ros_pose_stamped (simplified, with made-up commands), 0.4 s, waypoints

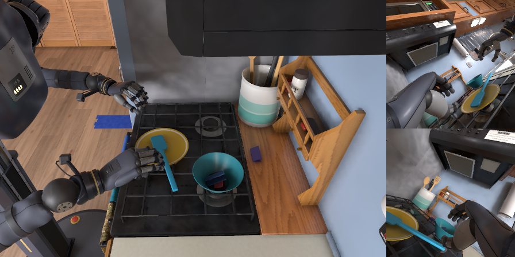R 438 -123 153, 61 42 -67, 61 29 74, 44, tips 15 17 124, 21 76 126, 4 76 125, -12 77 121, -28 78 110. L 366 165 124, 68 -46 -57, -47 33 -82, 22, tips 14 -28 124, 21 -65 125, 4 -65 125, -13 -66 121, -28 -68 109. Camera 545 -605 711, 1 75 -66, 100 -2 0
right_pose: {position: {x: 0.4381, y: -0.1227, z: 0.1533}, orientation: {x: 0.468, y: 0.785, z: 0.368, w: 0.171}}
right_gripper: {position: 0.0440}
right_thumb: {thumb_x: 0.0149, thumb_y: 0.0169, thumb_z: 0.1240}
right_index: {index_x: 0.0211, index_y: 0.0760, index_z: 0.1256}
right_middle: {middle_x: 0.0044, middle_y: 0.0758, middle_z: 0.1252}
right_ring: {ring_x: -0.0124, ring_y: 0.0769, ring_z: 0.1214}
right_little: {little_x: -0.0279, little_y: 0.0785, little_z: 0.1096}
left_pose: {position: {x: 0.3655, y: 0.1646, z: 0.1241}, orientation: {x: -0.414, y: 0.784, z: -0.407, w: 0.218}}
left_gripper: {position: 0.0223}
left_thumb: {thumb_x: 0.0145, thumb_y: -0.0280, thumb_z: 0.1245}
left_index: {index_x: 0.0207, index_y: -0.0652, index_z: 0.1252}
left_middle: {middle_x: 0.0038, middle_y: -0.0654, middle_z: 0.1254}
left_ring: {ring_x: -0.0128, ring_y: -0.0662, ring_z: 0.1213}
left_little: {little_x: -0.0278, little_y: -0.0684, little_z: 0.1093}

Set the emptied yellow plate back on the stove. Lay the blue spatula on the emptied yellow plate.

right_pose: {position: {x: 0.4383, y: -0.1425, z: 0.1729}, orientation: {x: 0.465, y: 0.780, z: 0.381, w: 0.175}}
right_thumb: {thumb_x: 0.0150, thumb_y: 0.0168, thumb_z: 0.1249}
right_index: {index_x: 0.0210, index_y: 0.0759, index_z: 0.1255}
right_middle: {middle_x: 0.0044, middle_y: 0.0759, middle_z: 0.1251}
right_ring: {ring_x: -0.0121, ring_y: 0.0772, ring_z: 0.1213}
right_little: {little_x: -0.0278, little_y: 0.0779, little_z: 0.1094}
left_pose: {position: {x: 0.3656, y: 0.1649, z: 0.1241}, orientation: {x: -0.414, y: 0.784, z: -0.407, w: 0.218}}
left_gripper: {position: 0.0220}
left_thumb: {thumb_x: 0.0147, thumb_y: -0.0283, thumb_z: 0.1241}
left_index: {index_x: 0.0207, index_y: -0.0653, index_z: 0.1252}
left_ring: {ring_x: -0.0128, ring_y: -0.0664, ring_z: 0.1212}
left_little: {little_x: -0.0278, little_y: -0.0682, little_z: 0.1091}
